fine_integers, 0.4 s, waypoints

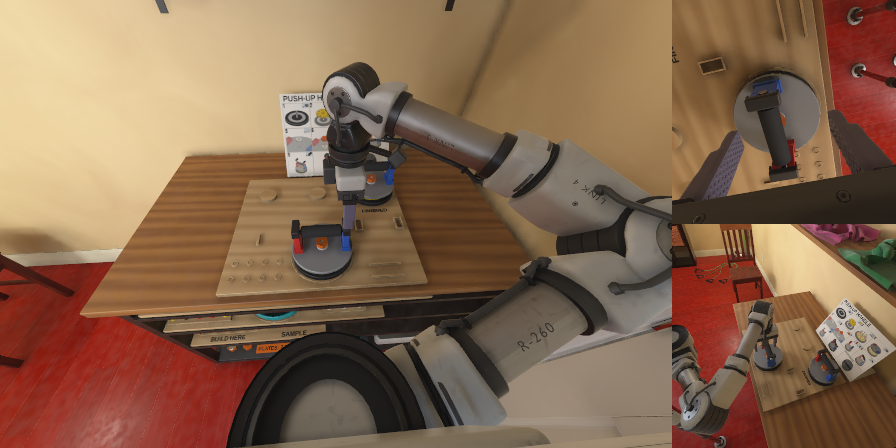R 591 -52 230, 0 0 -100, -100 0 0, 80. Base. Head -4 49. Camera 248 -5 568, 66 -5 -75, -7 -100 0
59073,-5161,22964,-22245,22159,-35,8003,0,0,0,-709,8477

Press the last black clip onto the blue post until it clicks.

56858,-4865,26250,-22262,22185,57,8003,18,0,1,-700,8472
